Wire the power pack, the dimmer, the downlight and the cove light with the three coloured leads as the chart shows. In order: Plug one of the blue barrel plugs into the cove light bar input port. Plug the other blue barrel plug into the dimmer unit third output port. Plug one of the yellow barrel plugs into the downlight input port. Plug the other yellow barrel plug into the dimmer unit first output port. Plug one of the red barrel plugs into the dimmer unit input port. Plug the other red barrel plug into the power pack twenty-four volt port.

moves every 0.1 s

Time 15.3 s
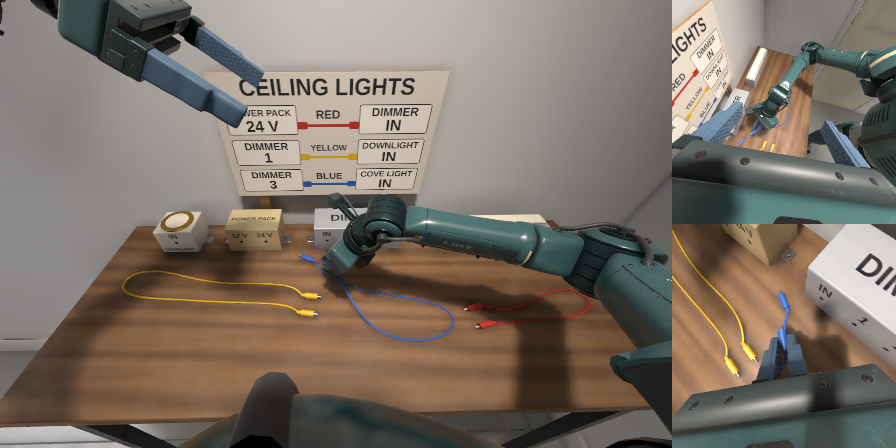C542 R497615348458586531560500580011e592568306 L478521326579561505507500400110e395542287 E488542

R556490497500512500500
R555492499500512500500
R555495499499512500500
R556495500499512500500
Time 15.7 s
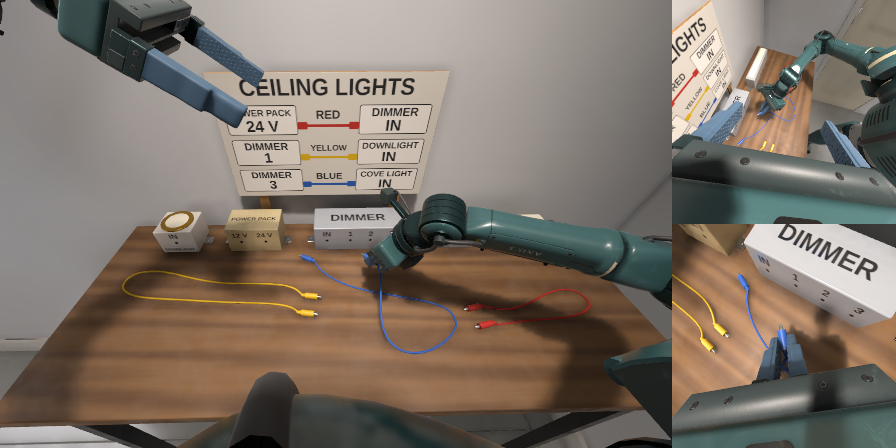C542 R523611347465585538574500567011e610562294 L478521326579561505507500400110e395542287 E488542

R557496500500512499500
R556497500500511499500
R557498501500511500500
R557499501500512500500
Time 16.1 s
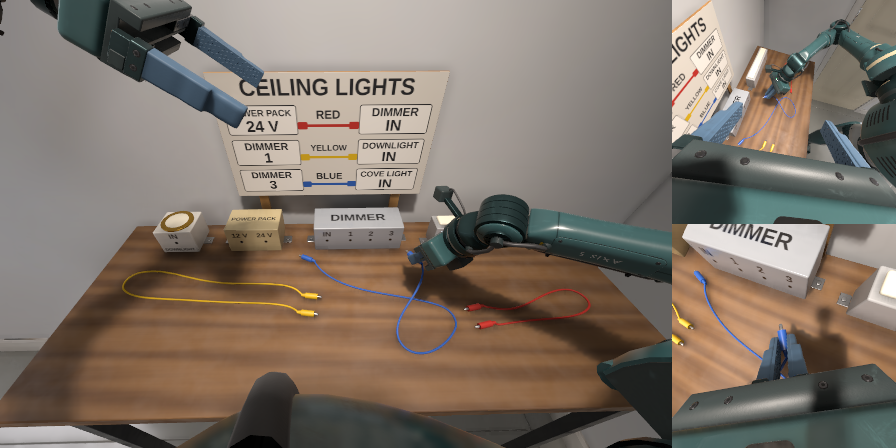C542 R544609346471586543583500556011e622552279 L478521326579561505507500400110e395542287 E488542

R556500501500512500500
R556501502499512500500
R557501503499512499500
R558503503500512499500
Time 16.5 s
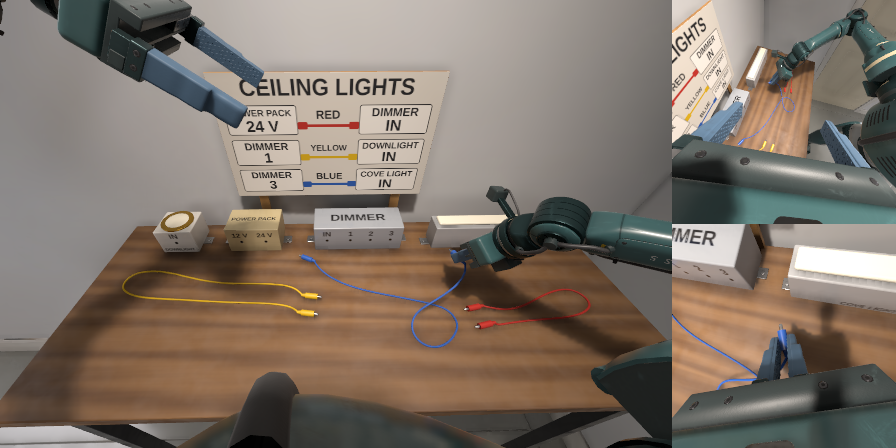C542 R570609346480586547592500539011e628541266 L478521326579561505507500400110e395542287 E488542

R556504503500512500500
R557505505500512500500
R556506505500512499500
R555509506500513499500
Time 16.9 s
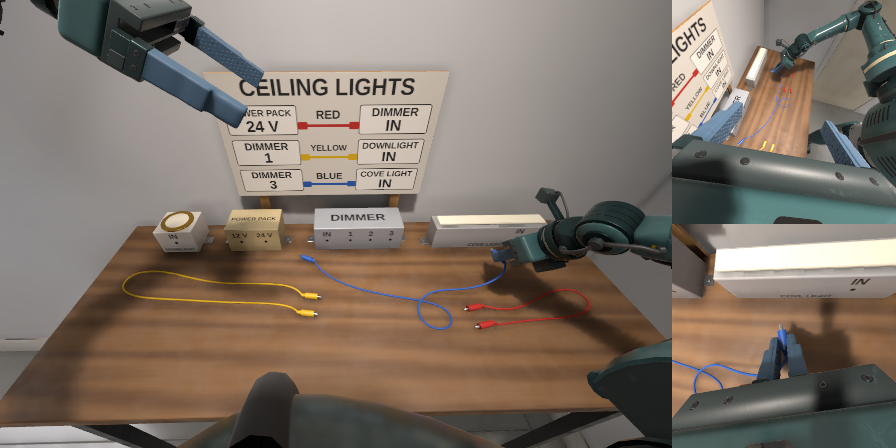C542 R594611348489586550598500522011e629534259 L478521326579561505507500400110e395542287 E488542

R550510508500513500500
R543512509500511500500
R533513509500509500500
R520513509500507499500
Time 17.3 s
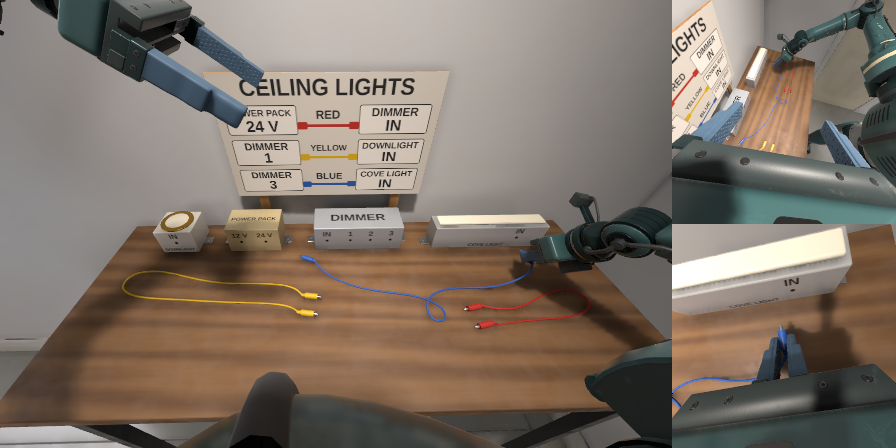C542 R612615351497586552600500506011e629534259 L478521326579561506507500400110e395542287 E488542

R510511508500505499500
R504507505500503500500
hold
hold
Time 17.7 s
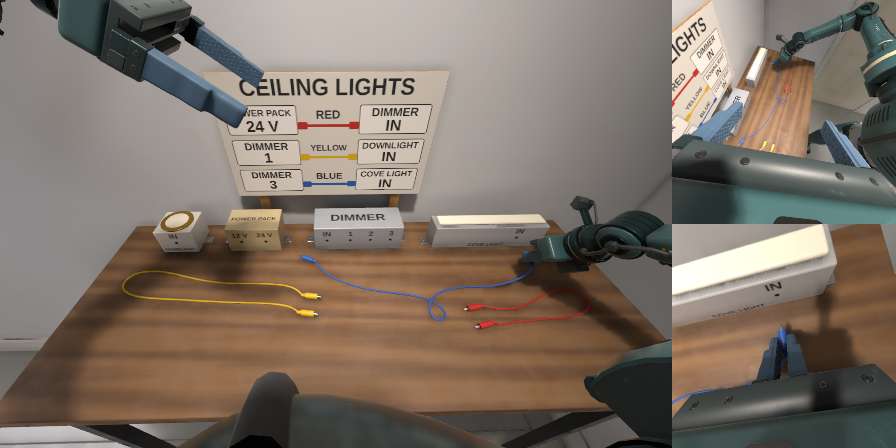C542 R615618353500586552600500501011e629536261 L478521326579561506507500400110e395542287 E488542

hold
hold
R500499504
R501498508500501500500
R501497512
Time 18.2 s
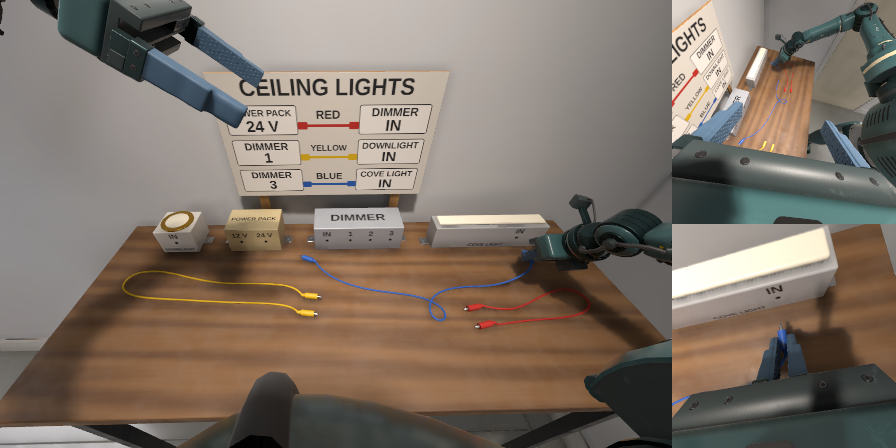C542 R615618354499586552600500501011e629537262 L478521326579561506507500400110e395542287 E488542

R501497514
R500498515500501500500
R501499514
R500499512
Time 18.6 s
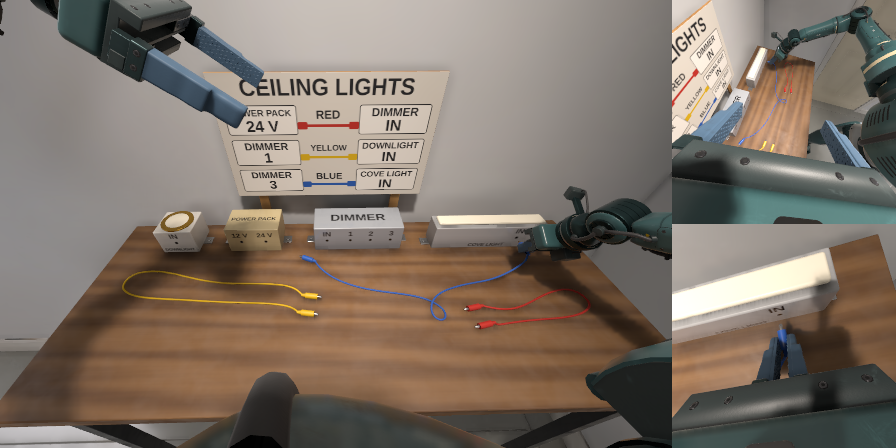C542 R615617360500586552600500499011e628541265 L478521326579561506507500400110e395542287 E488542

R500500510
R500500508
R500500505
R500500504
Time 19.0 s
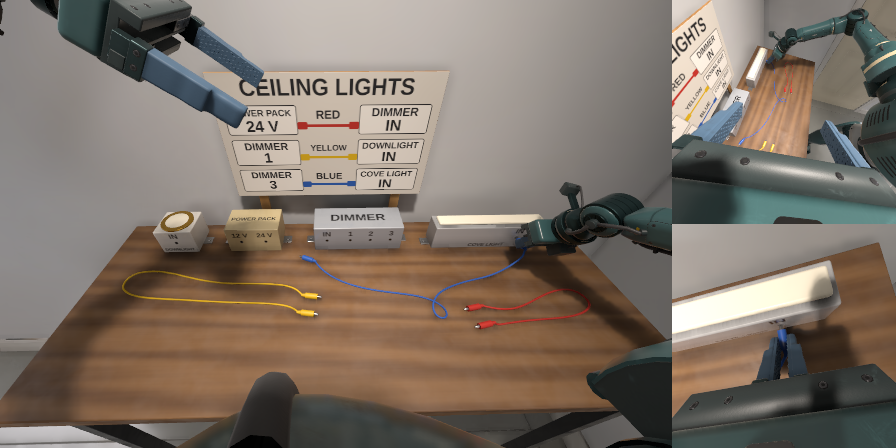C542 R616617363500586551600500499011e628543267 L478521326579561506507500400110e395542287 E488542

R499500504
hold
hold
hold
R500499504
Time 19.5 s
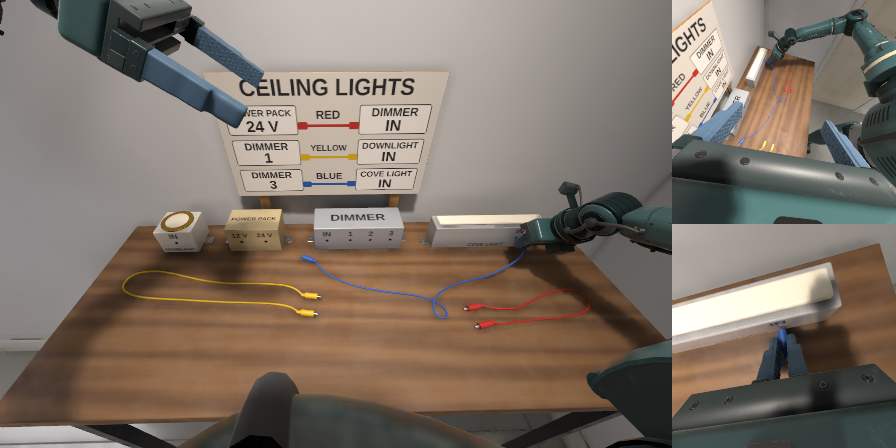C542 R616617364500586551600500499011e628543268 L478521326579561506507500400110e395542288 E488542

R499499506502500500500
R499499508
R499498509
R499498510
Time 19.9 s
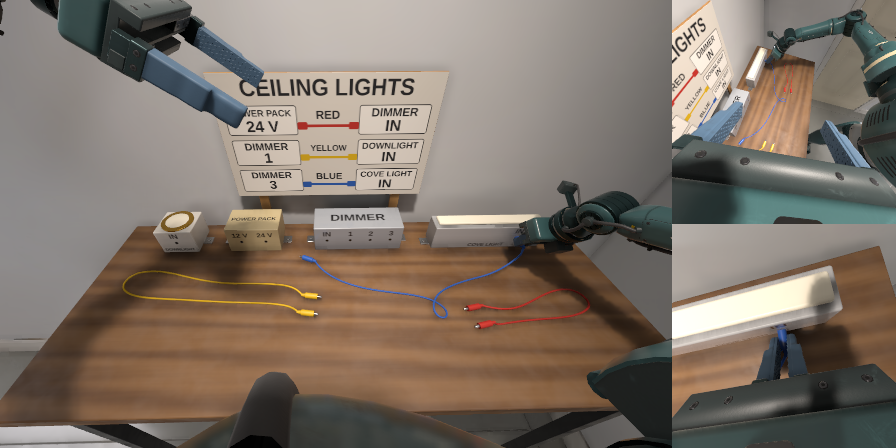C542 R615617365501586551600500499011e627544269 L478521326579561506507500400110e395542288 E488542

R499498510
hold
hold
hold
R500498504502500500500
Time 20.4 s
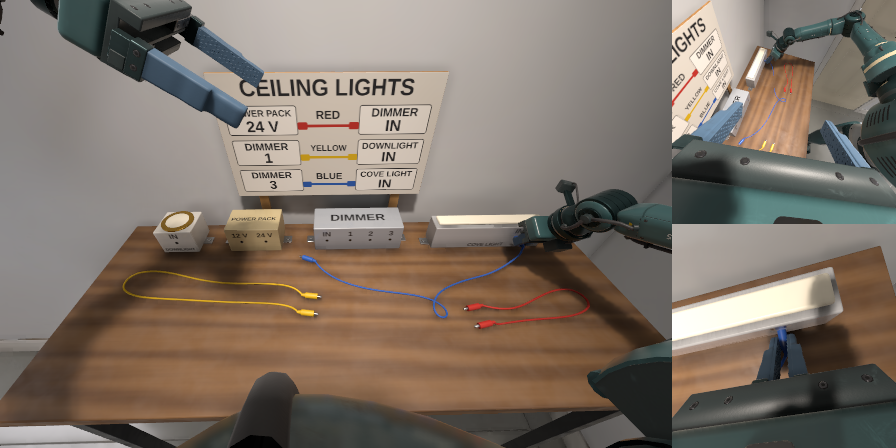C542 R616617365501586550600500499011e627545269 L478521326579561506507501400110e395542288 E488542

R500499499501500500500
R499499498500500500500
hold
hold
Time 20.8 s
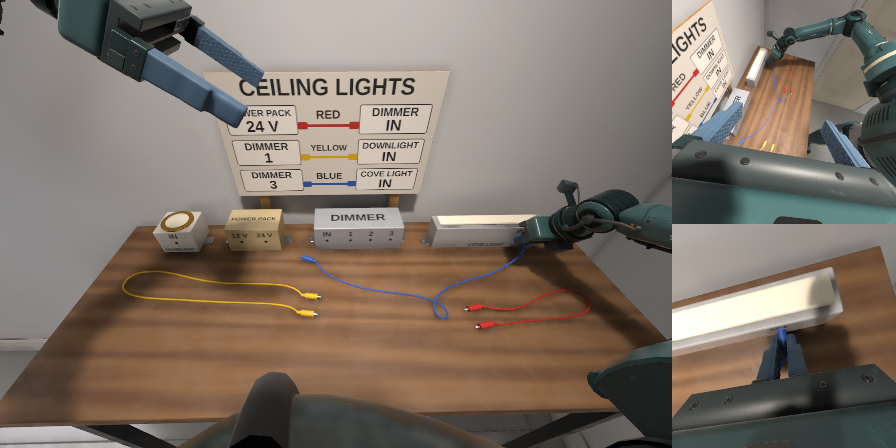C542 R616617365501586550600499499011e627544268 L478521326579561505507500400110e395542287 E488542

R499499499500499501515
hold
hold
hold
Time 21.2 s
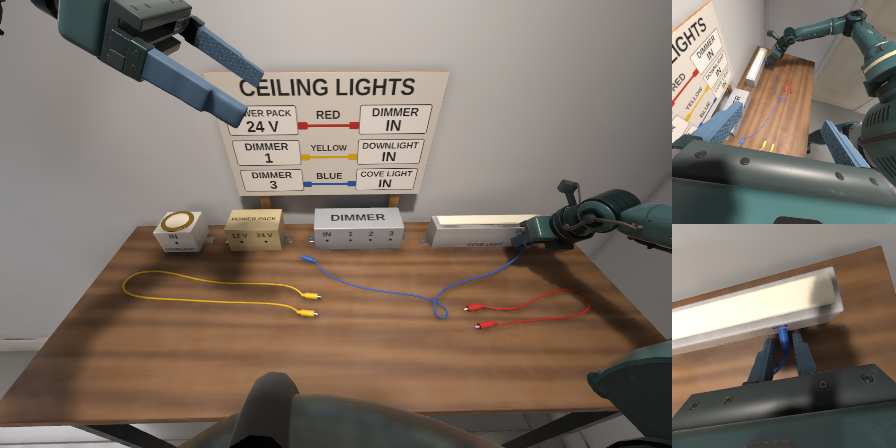C542 R615617365500586550600500500026e627544268 L478521326579561506507500400110e395542287 E488542

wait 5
R500501499
hold
hold
hold
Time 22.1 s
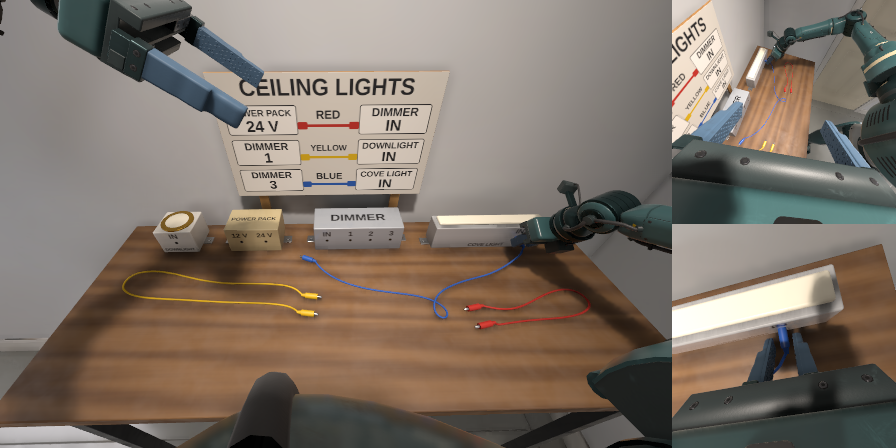C542 R615617364500586550600500500026e627544268 L478521326579561506507500400110e395542287 E488542

R495491496500497499500
R487482492500493499500
R473477489500489500500
R461481489500487501500
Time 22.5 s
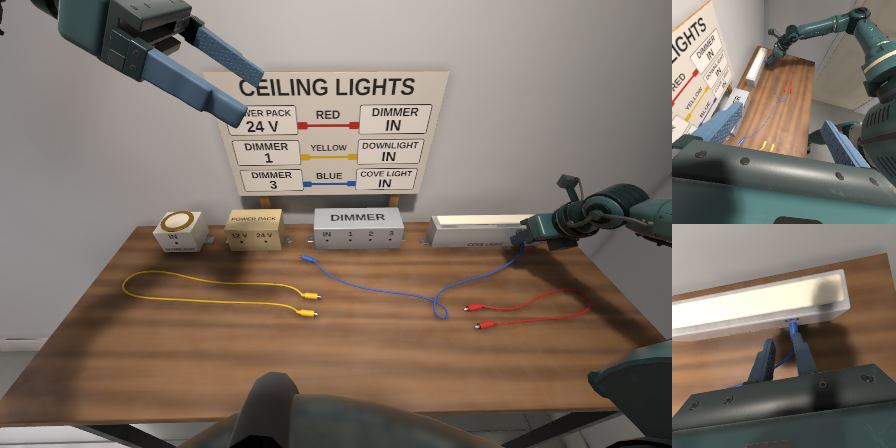C542 R610611362496586550600499508026e628541266 L478521326579561506507500400110e395542287 E488542

R451485491500486500500
R447488492500486500500
R444491494500486501500
R444493494500485501500
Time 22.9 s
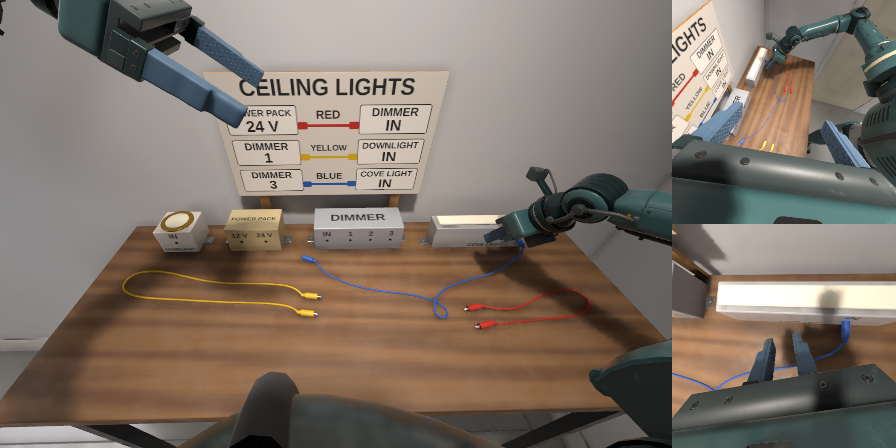C542 R588606359486586548596500528026e628542267 L478521326579561505507500400110e395542287 E488542

R444495495500486500500e494510519
R444496496500486500500
R444497496500486500500
R444500495500486500500
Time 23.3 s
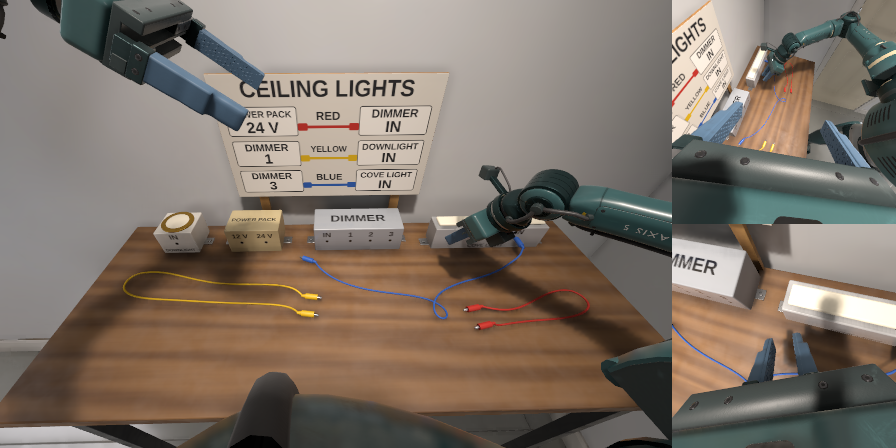C542 R565605357477587544588500547026e624548276 L478522326579561505507500400110e395543287 E488542

R444500497500487501500
R443500497500487501500
R444501497500486500500
R445502497500486500500e475515531
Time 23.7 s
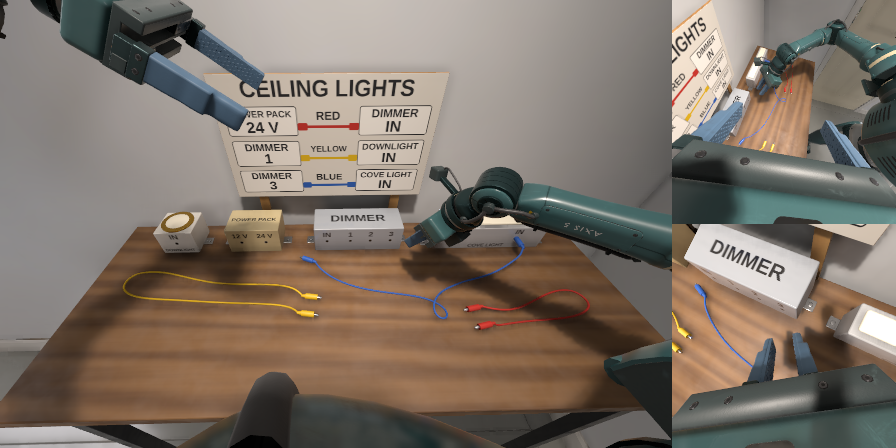C542 R545606356469586540579500561026e616556288 L478522326579561506507500400110e395542287 E488542

R445504498500487500500
R444504498501487500500
R444506498500487500500
R446507498500486500500
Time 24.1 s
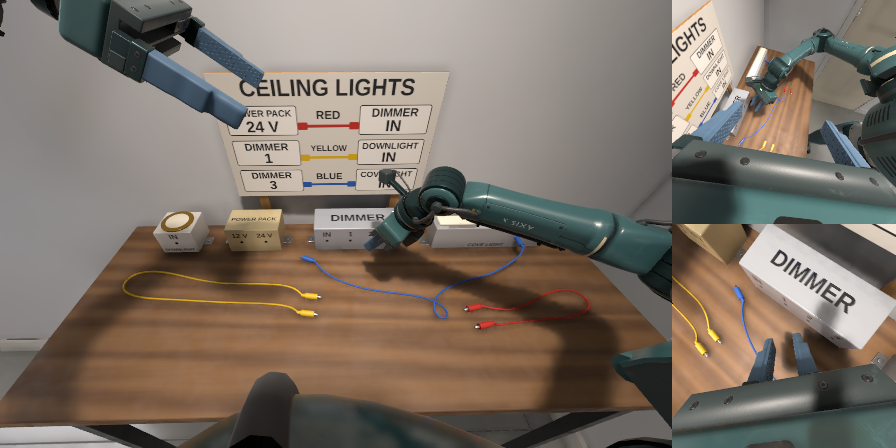C542 R519607356462587532564500577026e604562301 L478522326579561506507500400110e395542287 E488542

R446508499500486500500
R448509499500486501500
R454511499500487501500
R462512500500489500500
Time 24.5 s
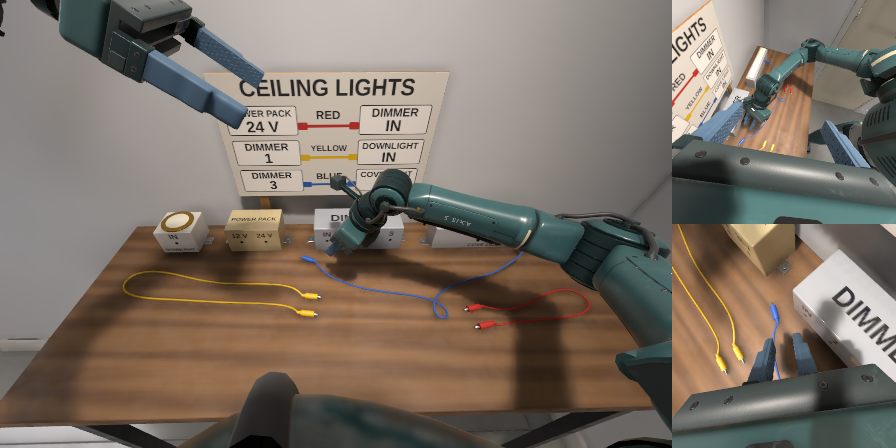C542 R497612356456586523547500588026e588567310 L478522326579561506507500400110e395542287 E488542

R473512500501491500500
R482512501501493500500
R493508501
R498503500
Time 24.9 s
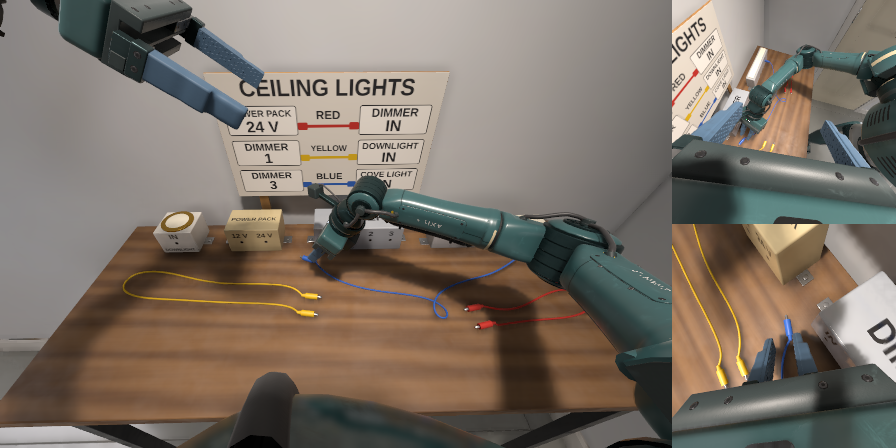C542 R489616357454587519538500592026e580569312 L478522326579561506507500400110e395542287 E488542

hold
hold
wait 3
R500499501
hold
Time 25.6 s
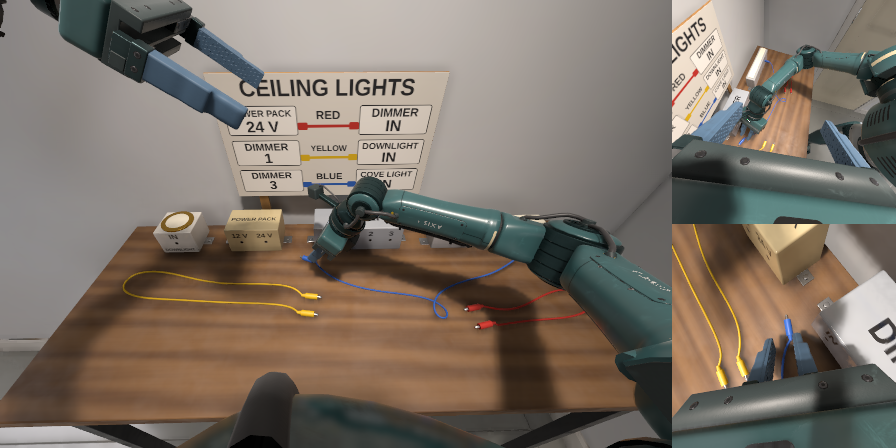C542 R489616357454586520538500592026e581569312 L478522326579561505507500400110e395542287 E488542

hold
hold
R496505503500502500500
R492510507500505500500
R491515508499506500500
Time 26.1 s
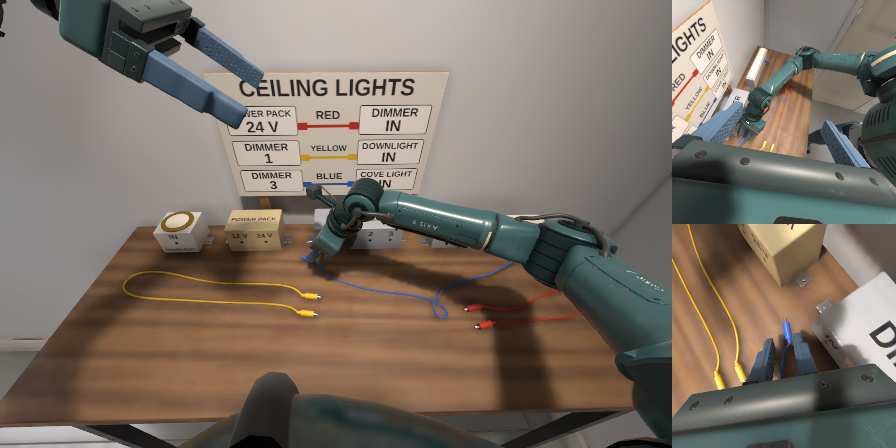C542 R487618358454586521541500591026e578570313 L478522326579561506507500400110e395542287 E488542

R492517507500506500500
R494516505500505501500
R497514503500505501500
R499511502500504500500
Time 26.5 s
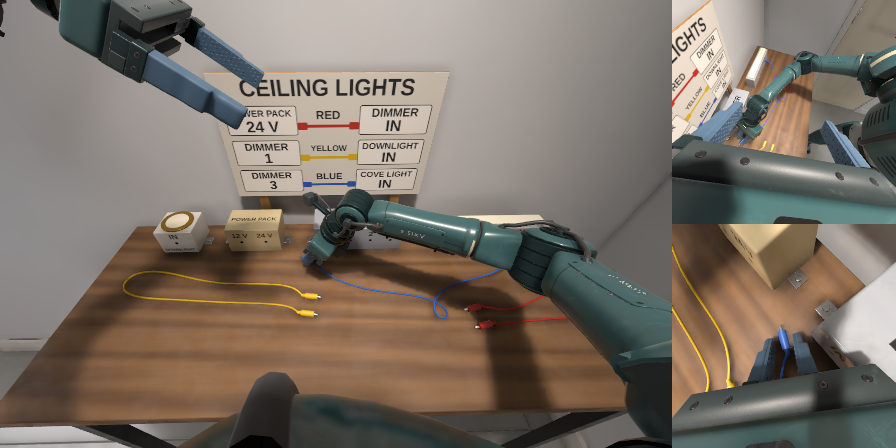C542 R485624361455586524548500588026e575573312 L478522326579561506507500400110e395542287 E488542

R499508500e499500500
R500504500
R500502500500501500474
hold
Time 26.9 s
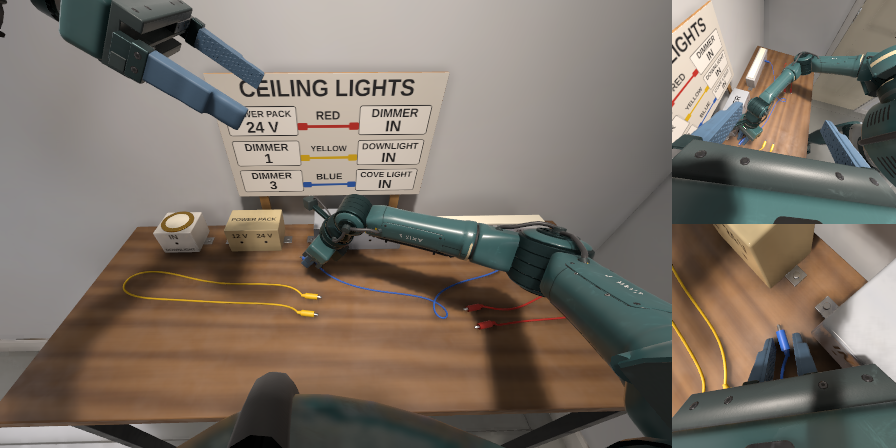C542 R485626361456586526550500586021e575573313 L478522326579561506507500400110e395542287 E488542

hold
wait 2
R500502499
hold
hold
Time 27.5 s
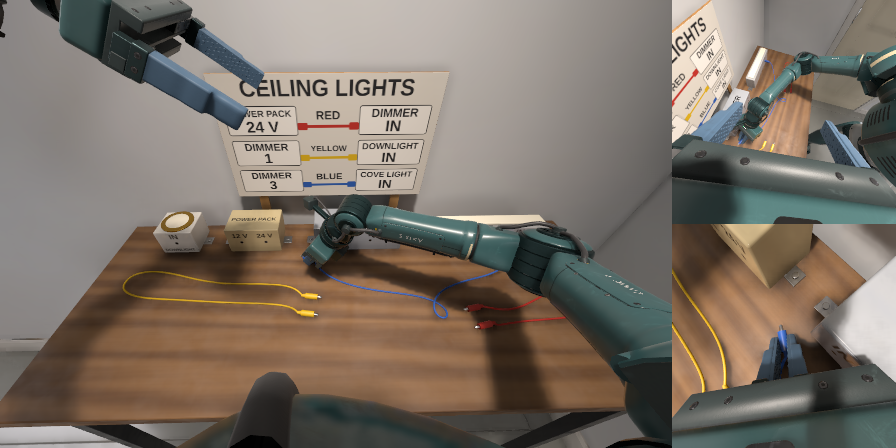C542 R485626361456586526551500586011e575573312 L478522326579561506507500400110e395542287 E488542

R502493493500502500500
R505484487500504500500
R512475483500509500500
R519473483499513500500
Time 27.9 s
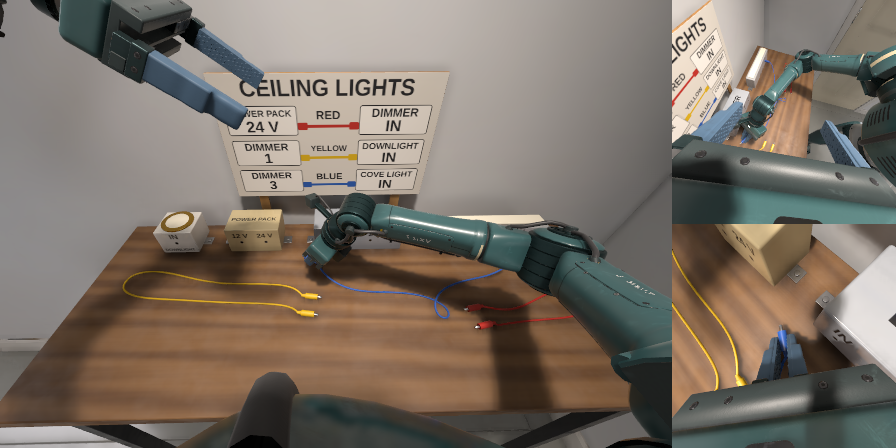C542 R487621356458586529556500583011e579572312 L478522326579561505507500400110e395542287 E488542

R526475485499516500500
R531480488500517500500
R534485491500518500500
R535489494499518500500
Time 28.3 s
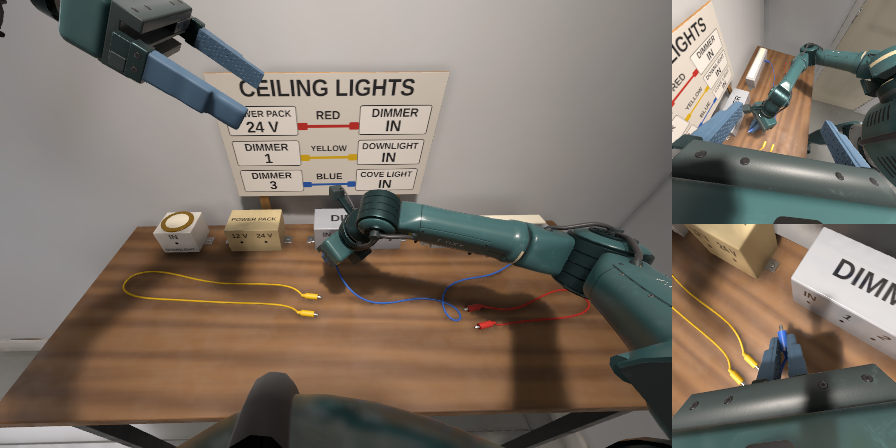C542 R499612351466586538574500567011e589570308 L478522326579561505507500400110e395542287 E488542

R535493496499519500500
R535495498500519500500
R535498500500518500500
R535500502500518500500e517493490
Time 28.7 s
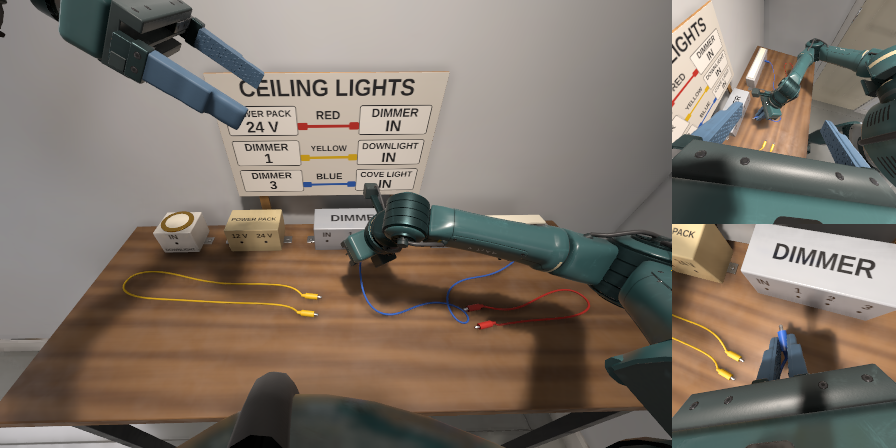C542 R512609349475586545588500548011e597568303 L478522326579561505507500400110e395542287 E488542

R535503504499518499500
R534506506499518499500
R532509508500518500500
R528511509500517500500
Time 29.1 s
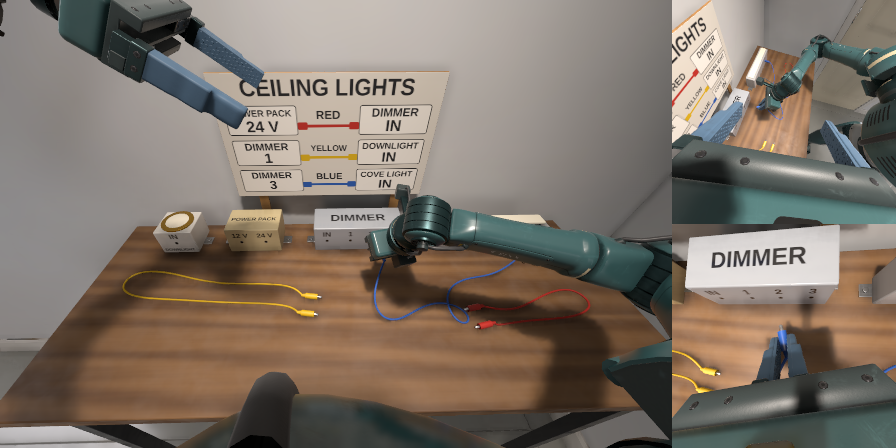C542 R528611351489586549598500520011e603567298 L478522326579561506507500400110e395542287 E488542

R523513511500514500500
R516515512500511500500
R509514510500508500500
R504512508500505499500
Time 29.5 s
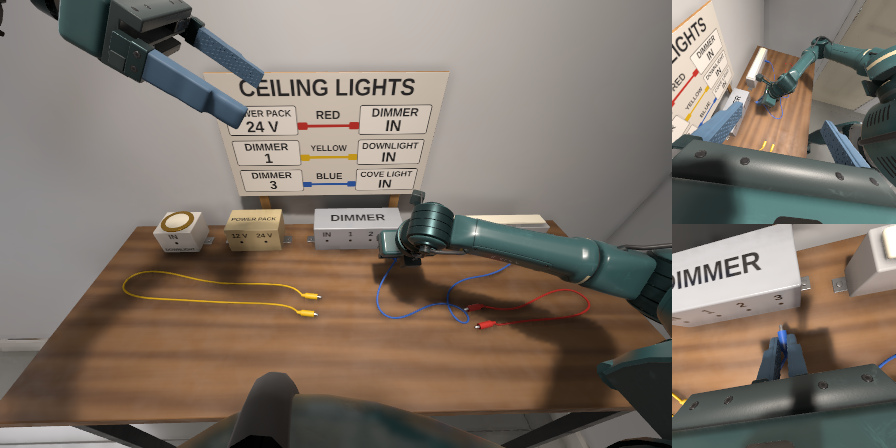C542 R535616355497586550600500505011e604568297 L478522326579561506507500400110e395542287 E488542

R501507505
R501502502500501500500
R500500500
hold
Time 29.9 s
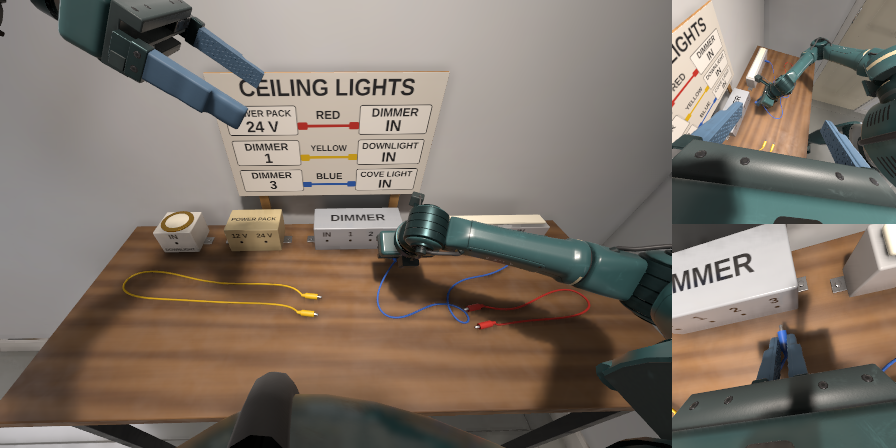C542 R536618357500586550600500501011e603569297 L478522326579561506507500400110e395542287 E488542

hold
hold
R500499504
R500499508500501500500
R499499511
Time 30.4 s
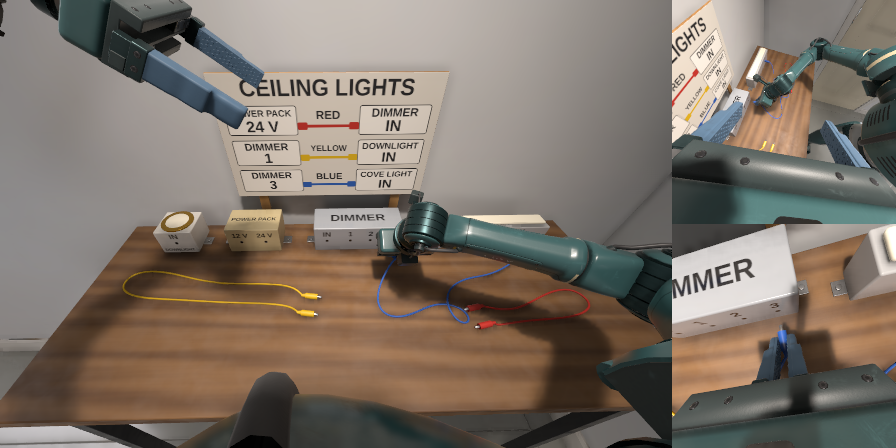C542 R536618358500586550600500501011e603569298 L478522326579561506507500400110e395542287 E488542

R499499512501501500500
R499499511
R500500509
R500500507
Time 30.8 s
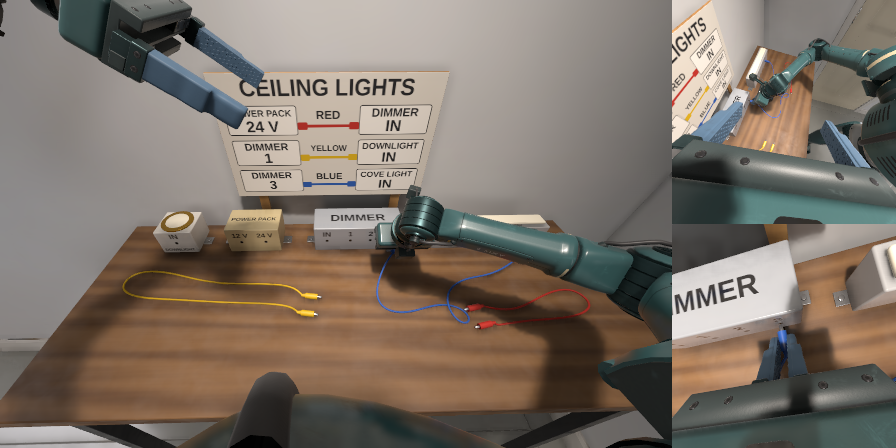C542 R536618363500586551600500500011e601570299 L478522326579561506507500400110e395542287 E488542

R500500505
R500500504
R500500504
R500500504
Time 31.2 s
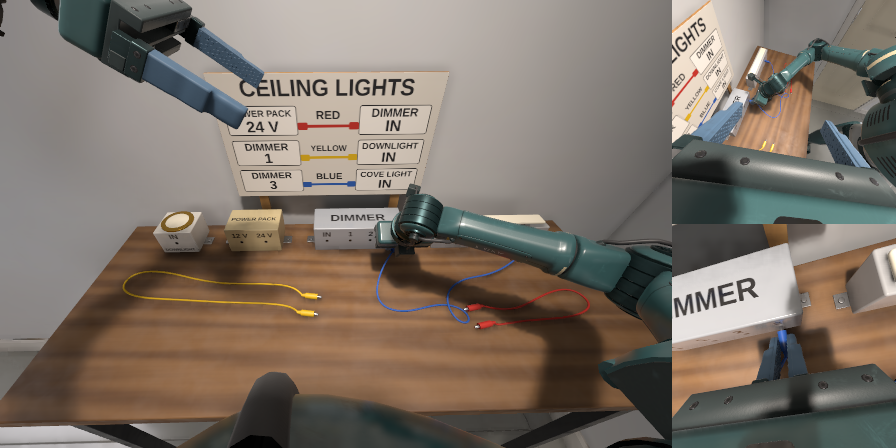C542 R536618364500586551600500500011e600570300 L478522326579561506507500400110e395542288 E488542

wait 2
R500500505502500500500
R499500507
R499500509
R499499510502500501500
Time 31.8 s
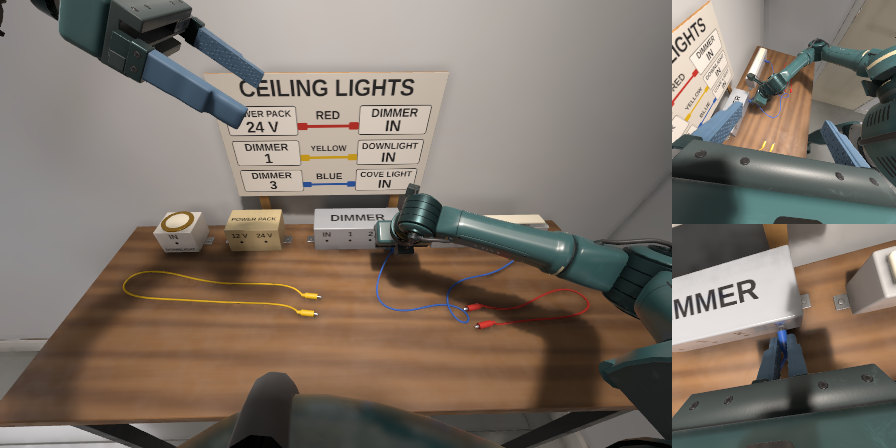C542 R536618365501586551600500499011e600570300 L478522326579561506507501400110e395542288 E488542

R500499512
R500498513
hold
hold
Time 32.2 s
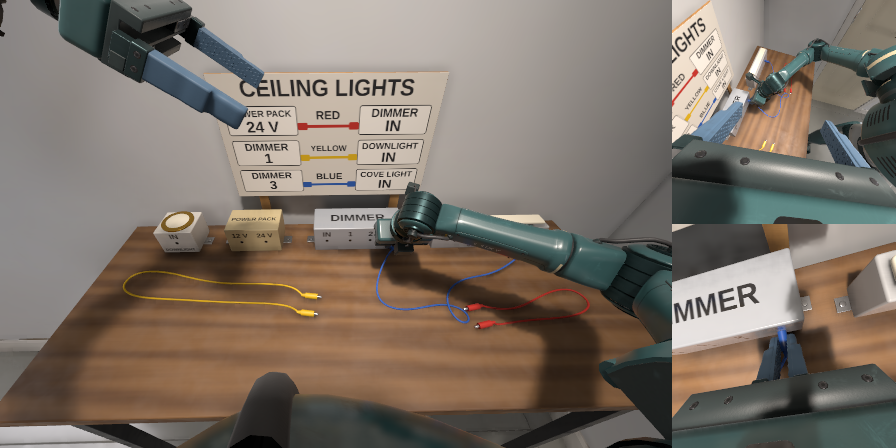C542 R536618366500586550600500500011e600570301 L478522326579561506507501400110e395542288 E488542

hold
R499499504502500500500
R500500500500500500500
R499500499
hold
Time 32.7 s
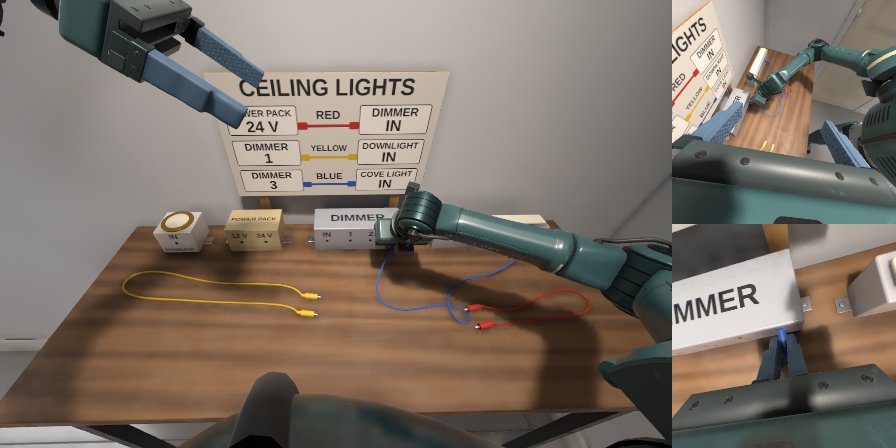C542 R536618365500587550600500500011e600570300 L478522326579561505507500400110e395542287 E488542

R499500499
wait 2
R500500499500500500515
hold
R500500499
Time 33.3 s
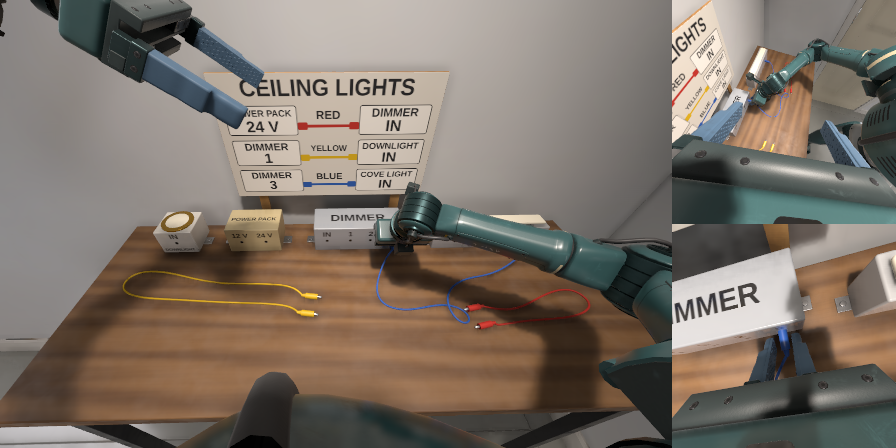C542 R536618365500586550600500499023e600570300 L478522326579561506507500400110e395542287 E488542

hold
hold
hold
R502490495500499500500 L501512502500501502490
R506480490500498500500 L502526505500503505478
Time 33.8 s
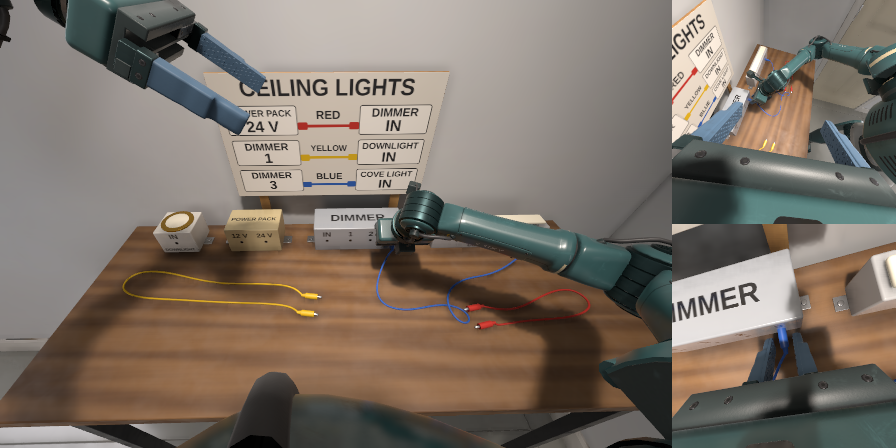C542 R536616364500586550600500500026e600569300 L478525326578562505506501400106e395543287 E488542

R513471484500497500500 L502540508499504507500
R520470480500495500500 L502547509499504507476
R529470477500494500500 L502554508500503507500
R534473476500493500500 L502556507500503507484
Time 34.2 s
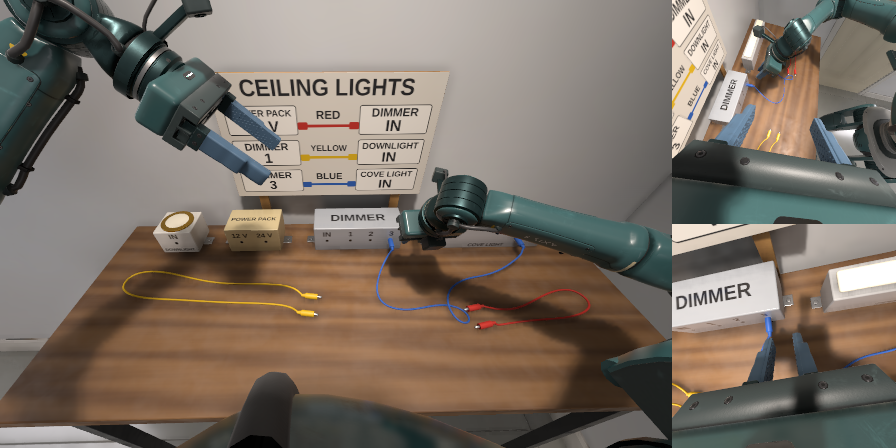C542 R543605356497586551600500506026e611562293 L479542329573569501501500400077e396550287 E488542

R539477475499493500500 L501557508500503507500
R540481476499493500500 L501556508500504506489
R543483476500494500500 L501557507500504506500
R544484476500494500500 L502557506500503506489
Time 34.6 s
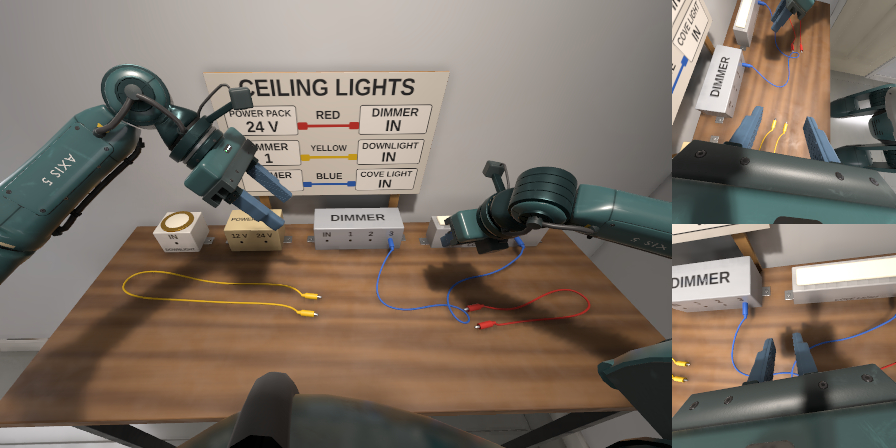C542 R562595344491586550599500517026e625547275 L479569332565576496494500400053e397559285 E488542

R544487475499494500500 L502556505501503506500
R544489476499494500500e511457444 L502557505501503506489
R541492477500495500500e505463446 L502557505500503506500
R537494480500496500500 L503555504500503506491
